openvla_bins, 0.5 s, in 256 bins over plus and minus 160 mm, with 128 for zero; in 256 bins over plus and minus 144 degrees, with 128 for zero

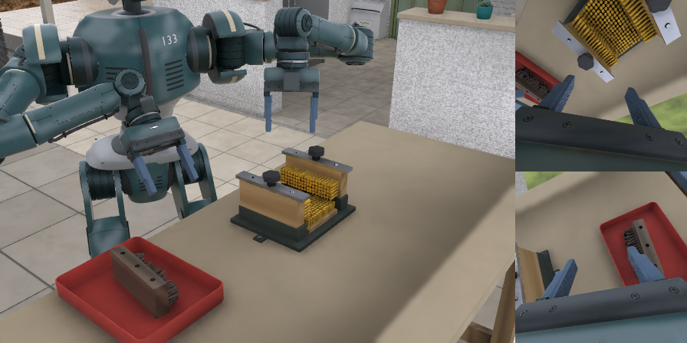R -163 19 1064, 43 89 -17, -79 28 -55, 80. L 69 -95 1160, -1 97 22, 100 3 -7, 80. Base. Camera 674, -1 -90 -44

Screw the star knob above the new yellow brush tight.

128 128 128 128 128 128 186 173 59 117 112 104 113 186 128 128 128
